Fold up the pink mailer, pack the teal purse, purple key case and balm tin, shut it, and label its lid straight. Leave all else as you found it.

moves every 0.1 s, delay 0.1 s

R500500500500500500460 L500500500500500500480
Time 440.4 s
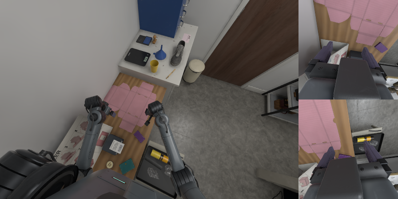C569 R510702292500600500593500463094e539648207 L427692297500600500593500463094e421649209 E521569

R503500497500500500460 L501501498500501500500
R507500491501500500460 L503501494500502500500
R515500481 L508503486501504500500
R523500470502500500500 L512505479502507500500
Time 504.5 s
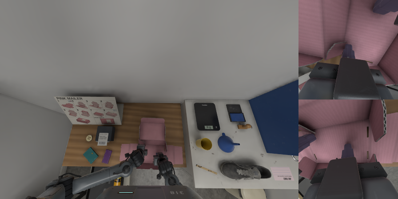C569 R516736224485596523599516499000e579637159 L490734238512596524496525403000e405644199 E500569

L499500477498501497500
R501509500500498499500 L501500471498501497500
R503504500500492498500 L512501476499501498500
R504497500500485497500 L522502487
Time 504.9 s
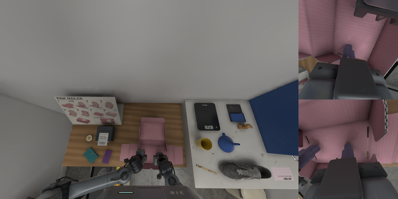C569 R516736224485596522599515504000e581637160 L492734227516596522495523403000e405644195 E500569

R506491500499482497500e520501511 L518505496499500499500
R505486500499481497500 L507508499
R502484501499481497500 L499510500500500500500
R503485500498482497500 L499510500
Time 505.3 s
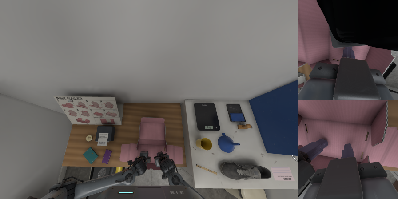C569 R518730224484598516594510531000e589637164 L496736226517596521496522403000e409645195 E500569

R504486500498482497500 L499509500
R504485500499482497500
R504485500499482497500
R504485499499482497500
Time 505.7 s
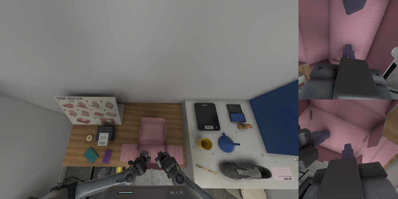C569 R520724224485598510583507556000e595637169 L496736226517596522496523403000e409646195 E500569

R504485499498482497500
R505485500498482497500
R505486501499482497500
R506488501499482497540
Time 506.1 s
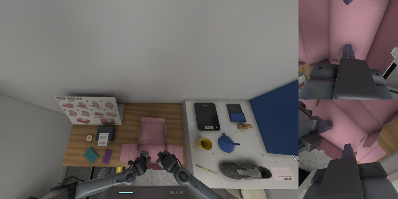C569 R522717224488599504564505577000e599637172 L496736226516596522496523403000e409646195 E500569

R508490501498482497540
R509492502498482497540
R511496504499482497540
R513498506499482497540
